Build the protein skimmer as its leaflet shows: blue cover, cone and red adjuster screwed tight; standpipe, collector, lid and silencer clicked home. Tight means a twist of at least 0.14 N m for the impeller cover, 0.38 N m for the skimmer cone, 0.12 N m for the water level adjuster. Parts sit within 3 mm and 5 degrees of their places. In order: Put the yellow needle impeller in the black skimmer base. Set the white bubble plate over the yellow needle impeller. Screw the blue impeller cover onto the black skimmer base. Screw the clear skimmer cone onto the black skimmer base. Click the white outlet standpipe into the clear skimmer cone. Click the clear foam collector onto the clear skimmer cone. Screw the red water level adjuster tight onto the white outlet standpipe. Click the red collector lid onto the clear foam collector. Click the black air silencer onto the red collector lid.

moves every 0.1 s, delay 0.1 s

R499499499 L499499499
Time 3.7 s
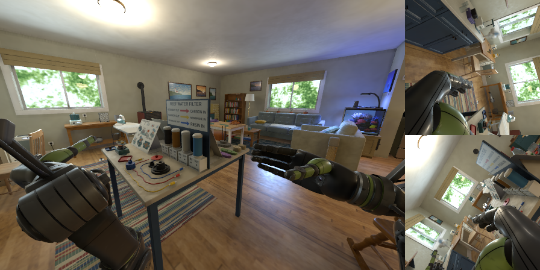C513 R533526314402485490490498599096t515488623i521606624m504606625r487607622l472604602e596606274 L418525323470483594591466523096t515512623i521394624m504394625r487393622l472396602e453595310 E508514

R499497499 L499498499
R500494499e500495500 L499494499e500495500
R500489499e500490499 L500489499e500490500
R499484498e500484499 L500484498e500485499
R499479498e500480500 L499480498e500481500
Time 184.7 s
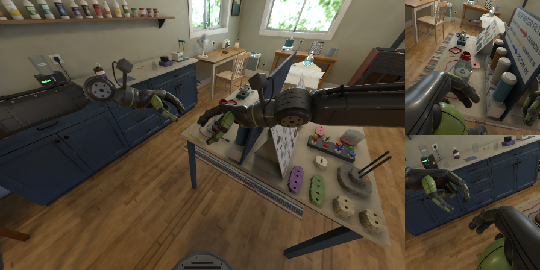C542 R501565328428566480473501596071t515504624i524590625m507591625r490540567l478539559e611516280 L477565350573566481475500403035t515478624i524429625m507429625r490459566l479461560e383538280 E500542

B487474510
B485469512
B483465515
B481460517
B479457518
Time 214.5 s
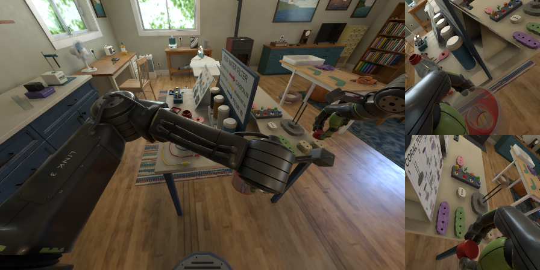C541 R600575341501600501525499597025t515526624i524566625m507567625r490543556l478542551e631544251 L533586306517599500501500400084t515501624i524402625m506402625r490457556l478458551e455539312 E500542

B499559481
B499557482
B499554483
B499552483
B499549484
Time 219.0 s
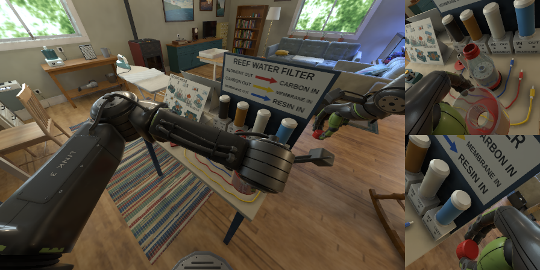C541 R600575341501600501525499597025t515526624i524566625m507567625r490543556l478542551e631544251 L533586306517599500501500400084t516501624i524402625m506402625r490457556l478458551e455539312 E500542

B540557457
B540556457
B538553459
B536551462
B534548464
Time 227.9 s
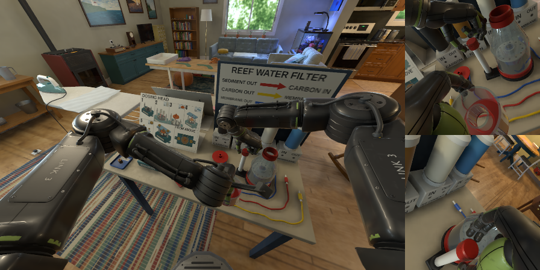C541 R545611351501600500599499511040t515519624i523574625m506574625r490541565l478540559e577538311 L521610307516599496475500403084t515501624i524402626m505402625r490457556l478458551e435550315 E500542

R500500501500454499500
R499500501500454500500e541492476
R499500501500458500500
R499501501500465500500
R499501502500473500500 L498501502
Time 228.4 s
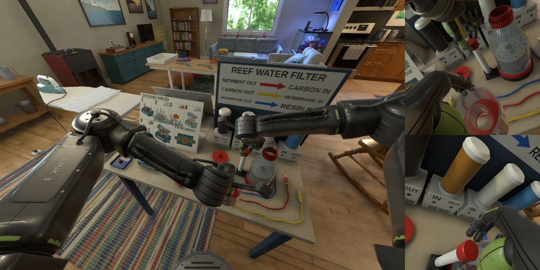C541 R545610351500600500560500580040t515519624i523574625m506574625r490540566l479539560e592533303 L521609307516599496475500403084t515501624i524402626m505402625r490457556l478458551e434550316 E500542

R499501502500480500500e523499482
R499501501500489500500
R499500501
hold
hold
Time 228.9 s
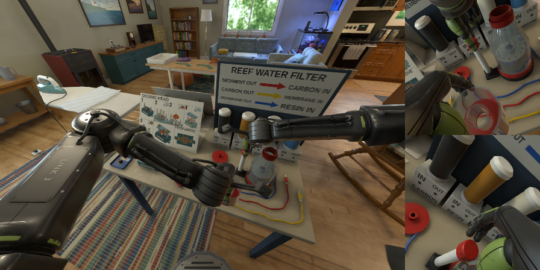C541 R545610351500600500531500595040t515519624i523574625m506574625r490540566l479539560e599533298 L521610307516599496475500403084t515501624i524402626m505402625r490457556l478458551e434550316 E500542

R499501501500490500500
R499501500500478500500
R499501499500467500500
R500501499500460499500
R500501500500461499500e528510472
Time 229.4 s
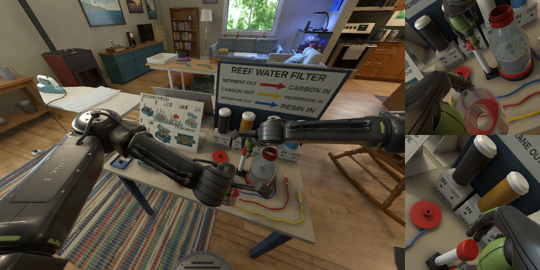C541 R545610350500600499494501600040t515519624i523574625m506574625r490540566l479539560e605534293 L521610307516599496475500403084t515501624i524402626m505402625r490457556l478458551e434550316 E500542

R499501502500464500500
R499501502500466500500
R500500502500469500500
R500500502500471500500 Lt500485501i499509501m501506500
R500501502500471500500e511520491
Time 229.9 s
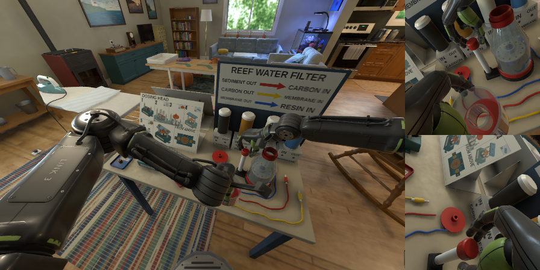C541 R545610350501600499436501576040t515519624i523574625m506574625r490540566l479539560e612536287 L521610307516599496475500403084t515501624i524402626m505402625r490457556l478458551e434550315 E500542

R500501502500469500500
R500501501500466500500
R499500501500464500500
R499501501500459500500
R498501502500455500500
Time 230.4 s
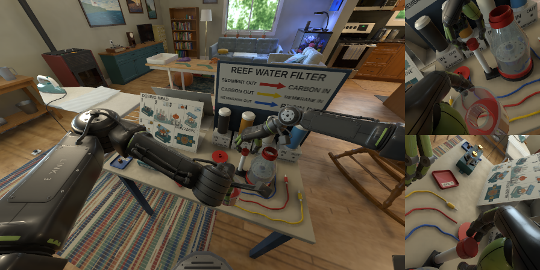C541 R545610350500600500403500525040t515520624i523574625m506574625r490540566l479539560e611545289 L521609307516599496475500403084t515501624i524402626m506402625r490457556l478458551e434550316 E500542

R498501502500453499500e477509524
R499501501500453499500
R499501502500454499500
R499502502500456499500e470503521
R499501502500462499500
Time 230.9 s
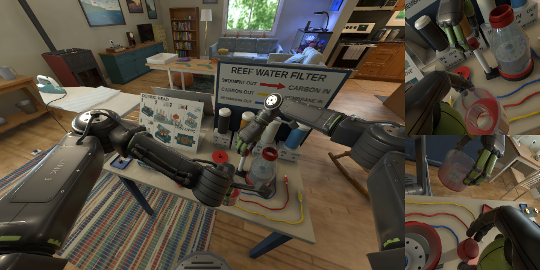C541 R545610351499600500418500442040t515520624i523574625m506574625r490540566l479539560e596551303 L521610307516599496475500403084t515501624i524402626m506402625r490457556l478458551e434550315 E500542

R499501502500468499500
R499502501500475498500
R499501502500482498500e492497505
R499501502500492499500
hold
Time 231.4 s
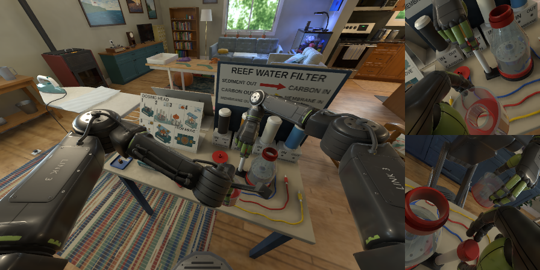C541 R545611351500600500455500411040t515520624i523574625m506574625r490540566l479539560e582552310 L521610307516599496475500403084t515501624i524402626m506402625r490457556l478458551e434551315 E500542

hold
hold
R499501503t500505500i500495500m500496501
hold
Ri500495500m500496500
Rt500504500i500495500m500494500 Lt502485501
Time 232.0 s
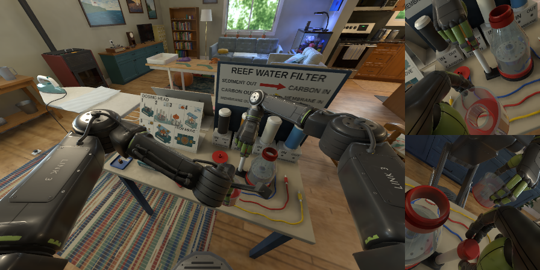C541 R545611351500600500455500411032t515524624i523570626m506571626r490540566l479539560e581552311 L521610307516599496475500403084t515501624i524402626m506402625r490457556l478458551e434551315 E500542

Rt500503500i500495500
Rt500504500i500499500m500499500
Rt500499500i500498499m500498499
Rt500504499i500496499m500496498r500500499l500500499
Rt501509498i499493499m500493498r500500497l500500498
Rt501513497i499492498m500492497l501500497
R500500502500501500500r500500497
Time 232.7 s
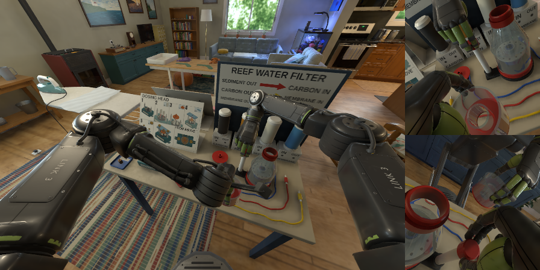C541 R545611351500600500455500411026t515527624i524567626m506568625r490540565l479539559e582552311 L521610307516599496475500403084t516501624i524402626m506402625r490457556l478458551e434551315 E500542

R500500502500510500500i499492498m500492498r500500497l501501497
R500500502500521500500r500500497
R500500502500533500500r500500497l500500498e536498482
R500500501500542500500m500492497r500500497l500500498
R500500501500545500500e546496470 Le510499500
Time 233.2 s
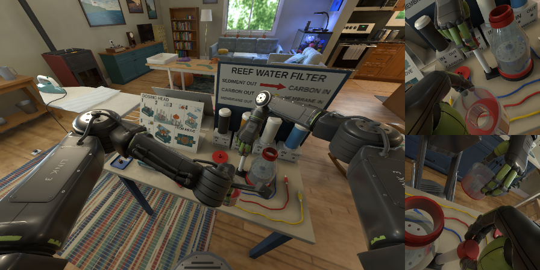C541 R545611351501600500431500427025t515527624i524567626m506568626r490540560l479540555e589552307 L521610307516599496475500403084t516501624i524402626m506402625r490457556l478458551e434551315 E500542

R500501501500546501500r500501498l500501498
R500500501500546501500e540494466
R500500501500546501500
R500500501500546501500t503511497r499501499l500501499e531487466
R500500501500545500500 Lt500485501
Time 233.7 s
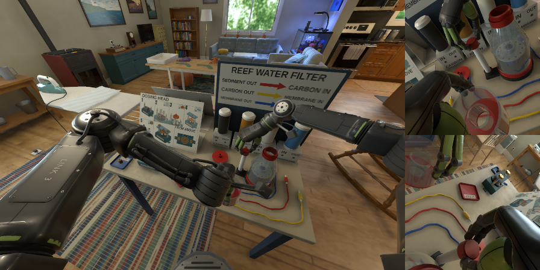C541 R545610351501600500400501503025t514527624i524566626m506568626r491541558l479540552e607548294 L521610307516599496475500403084t516501624i524402626m506402625r490457556l478458551e434550315 E500542

R499500500500540500500e517481477
R498500500501534501500r500501499l500501499
R498501500501531501500
R498501499500530501500
R498500499499529500500r500502499e507502491
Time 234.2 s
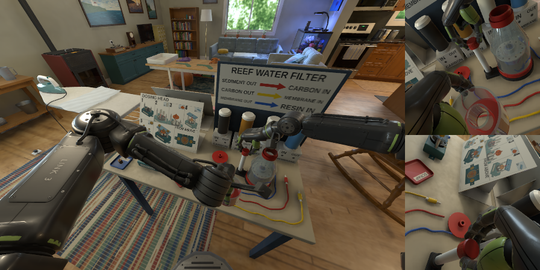C541 R545611351501600500426500567025t515528624i524567626m506568626r490542557l478542551e612539286 L521610307516599496475500403084t515501624i524402626m506402625r490457556l478458551e434550315 E500542

R498501499499530500500e508516493
R499501500500536500500e506522497
R499500501501542500500
R499500501501545500500
R499500501500546500500
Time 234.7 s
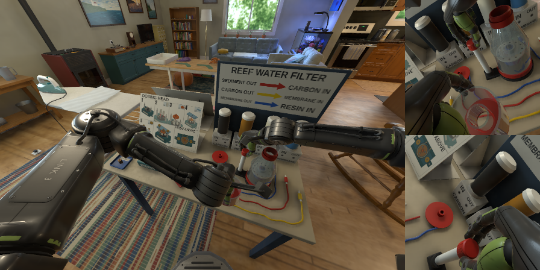C541 R544611350500600499480500598025t516528624i524567626m506568625r490543556l478542551e611544289 L521610307516599496475500403084t515501624i524402626m506402625r490457556l478458551e434550315 E500542

R499500502500546500500e477500522
R498501502500545500500
R498500501500545499500t500507498i499494498m500495498e474498521
R499500501499545499500e473498519
R499501502499545500500t500509498m500494498
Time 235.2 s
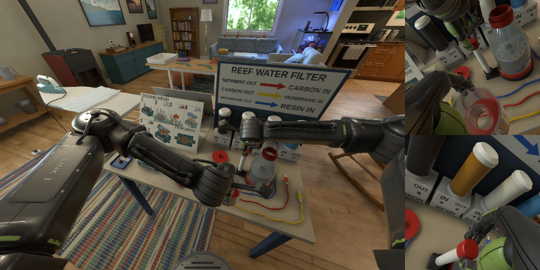C541 R544611351500600500561500579025t516527624i524567626m506567625r490543556l478542551e596544303 L521610307516599496475500403084t515501624i524402626m506402625r490457556l478458551e434550315 E500542

R498501501500545500500t501509499i499495499m499495499e475494513
R498500501500540500500t501510498e476484510
R498500502500534500500t501509498e481483506
R499500502499526500500t501508498m500495498e488488503
R499500502499520500500t501506499i499496499m500496499e494492501
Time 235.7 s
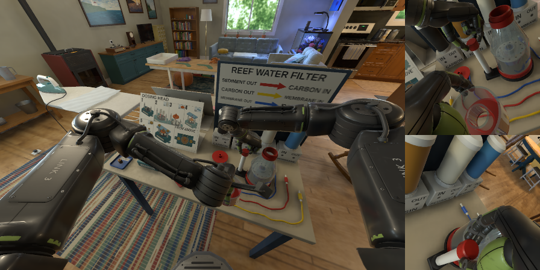C541 R545611351500600500599500513025t515527624i524567626m506567626r490543556l478542551e579540311 L521609307516599496475500403084t515501624i524402626m506402625r490457556l478458551e434550315 E500542

R499500501500511500500t500503500i500498500m500498500
Rt500499500i500501500m500501500
Rt500497500i500503500m500503500
Rt500495500i500505500m500505500
R498501502t500493500i500508500m500507500r500499502l500499501
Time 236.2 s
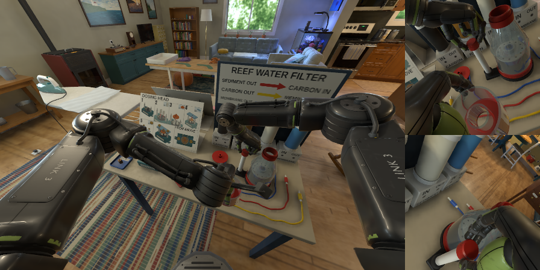C541 R545611351500600500600500494029t515525624i524568626m506569626r490543556l478542551e575539312 L521610307516599496475500403084t515501624i524402626m506402625r490457556l478458551e434550315 E500542

Rt500496500i500505500m500505500r500498506l501498505
Rm500502499r500498504l500498504
Rr500498506l501498506
Rr500499505
Rr500499505l501499504
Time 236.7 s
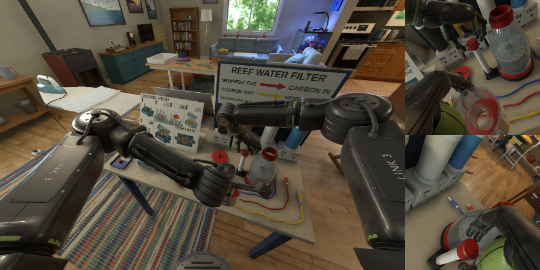C541 R545611351500600500600500495040t515519624i524575626m506574625r490541561l478540555e575539312 L521610307516599496475500403084t515501624i524402626m506402625r490457556l478458551e434550315 E500542

R499501501500490499500r500500502
R499500501500478499500r500500501
R499500501500466500500e525489488
R499500501500457500500r500500501
R499501500500453499500e538488479
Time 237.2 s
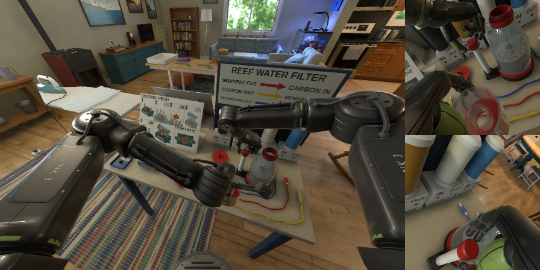C541 R545611351500600500597500525040t515519624i524575626m506574625r490540565l479539559e579536310 L521610307516599496475500403084t515501624i524402626m506402625r490457556l478458551e434550315 E500542

R499500501500451499500
R499500501500451500500e543495472
R500501501500451500500
R500501501500451500500e546501464
R500501501500452500500
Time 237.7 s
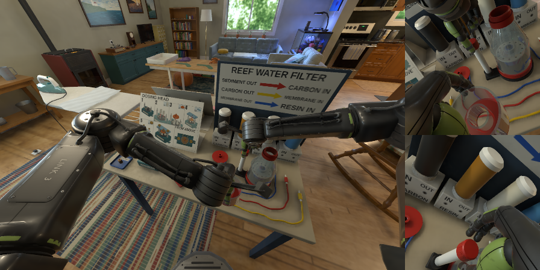C541 R545611350500600500539500592040t515519624i524575626m506574625r490540566l479539559e597533300 L521609307516599496475500403084t515501624i524402626m506402625r490457556l478458551e434550316 E500542

R500500501500454500500
R500501501500456500500e525498472
R500501502500462500500
R500500503500469500500e510493485
R500500503500474500500e510502488
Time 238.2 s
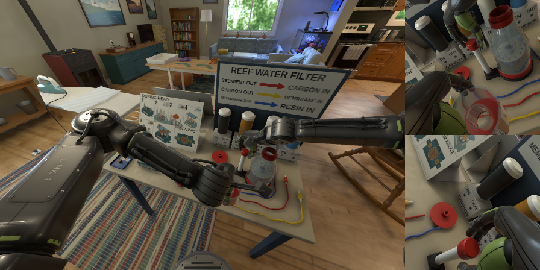C541 R544611350501600500457501590040t515519624i524575626m506574625r490540566l479539559e609532288 L521610307516599496475500403084t515501624i524402626m506402625r490457556l478458551e434550316 E500542

R500500503500474500500e515517488
R500501502500472500500e517532490
R501501502500471500500e514538493
R501501501500470500500
R500502501500466500500
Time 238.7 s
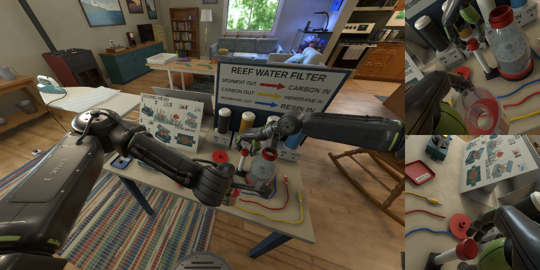C541 R545611350500600500418500558040t515519624i524575626m506574625r490540566l479539559e612541287 L521610307516599496475500403084t515501624i524402626m506402625r490457556l478458551e434550316 E500542

R499501502500460499500
R498501502500455499500
R498501502500453500500
R499501502500451500500
R499501502500451499500e470504525
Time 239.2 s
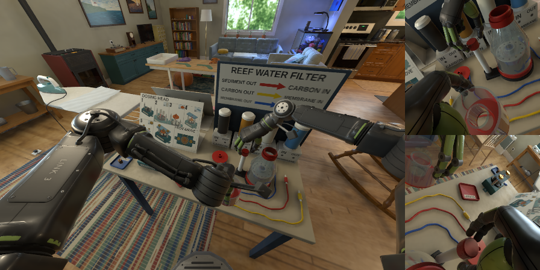C541 R545611351500600500401500485040t515519624i524575626m506574625r490540566l479539559e604551297 L521610307516599496475500403084t515501624i524402626m506402625r490457556l478458551e434550315 E500542

R499501502500453499500
R498501502500459499500
R499502501500466498500
R500502502500474498500e484497509
R500501502500482499500
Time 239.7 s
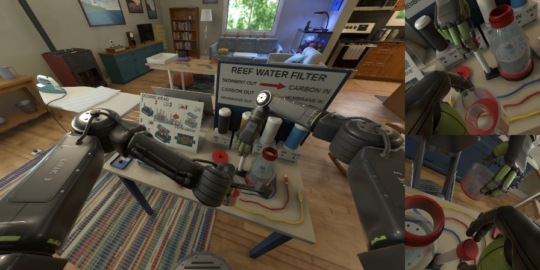C541 R545611351499600500441500419040t515519624i524575626m506574625r490540566l479539559e586553309 L521609307516599496475500403084t515501624i524402626m506402625r490457556l478458551e434550315 E500542

R499500502500492499500
hold
hold
hold
R498501503t500505500i500494500m500495500
hold
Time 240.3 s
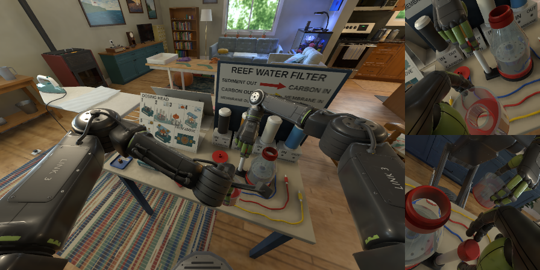C541 R545610351500600500455500411040t515519624i524575626m506574625r490540566l479539559e582552311 L521609307516599496475500403084t515501624i524402626m506402625r490457556l478458551e434550315 E500542

Rt500505500i500493500
Rt500504500i500493500m500495500
Rt500504500i500498500
Rt500504500m501500500
Rt500501500i499496499m500499500
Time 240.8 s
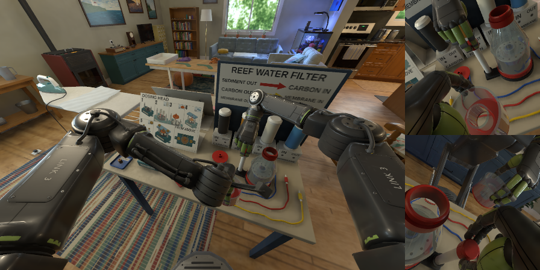C541 R545610351500600500455500411027t515526625i524567626m506568626r490540566l479539559e581552311 L521609307516599496475500403084t515501624i524402626m506402625r490457556l478458551e434550315 E500542

Rt500505499i499492499m500496499r500500499l500501499
Rt501509498i499490498m500493498r500500497l500500498
Rt501512496i499489497m500492497l501500497
R500501502500502500500r500500497l501500497
R500501502500510500500t501512497m500494498r500500497
R500501502500521500500i498492498r500500497l500500497
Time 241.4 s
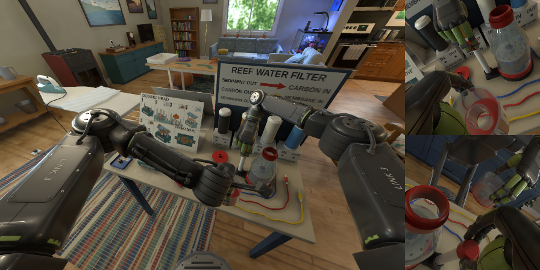C541 R545611351500600500453500412025t515527624i525566626m506567625r490540563l479539556e582552311 L521609307516599496475500403084t515501624i524402626m506402625r490457556l478458551e434550315 E500542

R500500502500533500500r500500497l500500498e536498482
R500500502500541500500
R500501502500545500500r500501497l500501498
R500501501500546500500e545496467
R500500501500546501500
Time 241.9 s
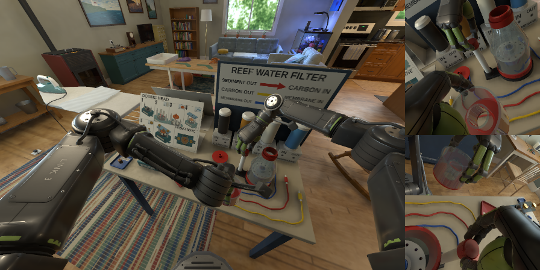C541 R545611351501600500408501462025t514527624i524566626m506568625r491541559l479540553e597552303 L521610307516599496475500403084t515501624i524402626m506402625r490457556l478458551e434550315 E500542

R500501501501546501500t503511497i499491497r499501498l500501499
R500501501501546500500e531489467
R500500501500545500500e524481471
R499500501500540501500r500501499l500501499
R499500501501534501500e512483482
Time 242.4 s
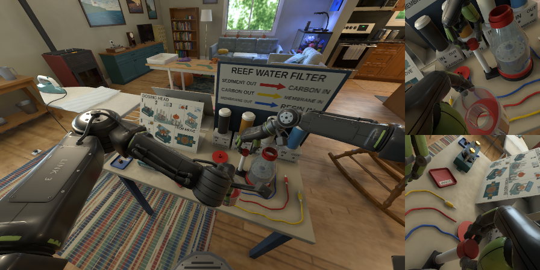C541 R545611351501600499410501543025t515528624i525567626m506568625r490542557l478541552e611546289 L521610307516599496475500403084t515501624i524402626m506402625r490457556l478458551e434550316 E500542

R499500500500531501500
R498501500500530500500e507493489
R498501500500530500500e509508490
R499500500500531500500
R499501500500536500500
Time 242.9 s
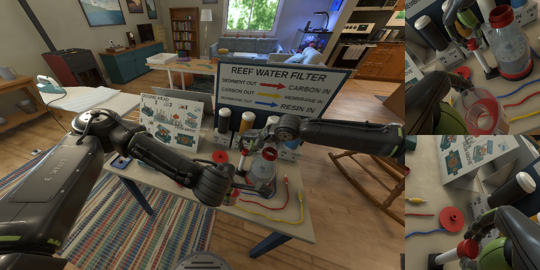C541 R545611350500600499448501585025t515528624i525566626m506568625r490542556l478542551e613541286 L521610307516599496475500403084t515501624i524402626m506402625r490457556l478458551e434551315 E500542

R498501501500540500500
R498500501500542500500
R498500501500544500500
R498501501500545500500e478499521
R498501501500545500500
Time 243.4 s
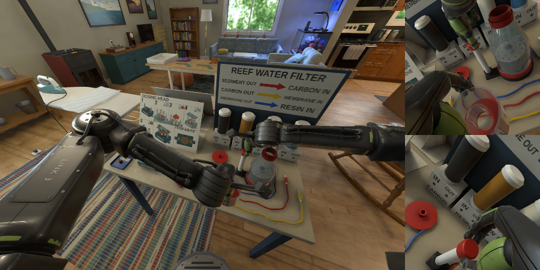C541 R544611350499600500522501598025t515527624i525566626m506568625r490542556l478542551e606544294 L521610307516599496475500403084t515501624i524402626m506402625r490457556l478458551e434550315 E500542

R498500501500545499500t503511498i498491498r500501500
R498500502500546499500e472502520
R498501502499545500500
R498501501499545500500e474497514
R498501501499540500500e477488510
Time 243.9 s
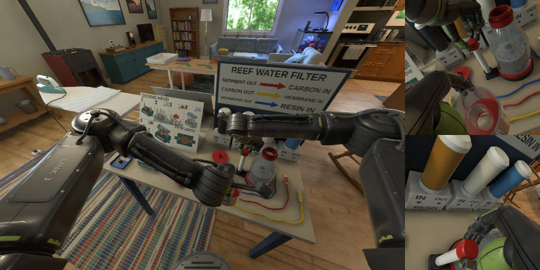C541 R545611351500600500588500548025t516527624i525566626m506567625r490543556l478542551e589544307 L521609307516599496475500403084t515501624i524402626m506402625r490457556l478458551e434550315 E500542

R497501502500534500500e482485506
R498500502500528500500e488488503
R498500502500521500500t502510497i498492498e493491501
R498500502500512500500t501504499i499497499m500498499
Rt500499500i500501500m500501500
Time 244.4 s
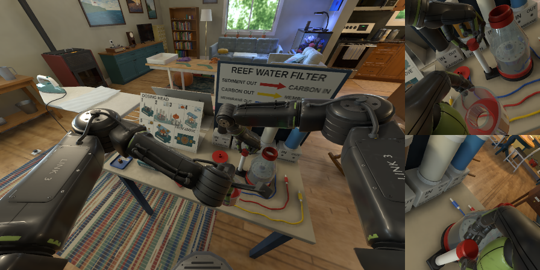C541 R545611351500600500600500496025t516527624i524566626m506567625r490543556l478542551e575539312 L521609307516599496475500403084t515501624i524402626m506402625r490457556l478458551e434550315 E500542

Rt500497500i500503500m500503500
R498501501500500500500t500495500i500504500m500504500
Rt500493500i500508499m500507500r500498503l500499503
Rt499495500i499507499m500506500r500497504
R499501502i499504500m500503500r500498506l501498506
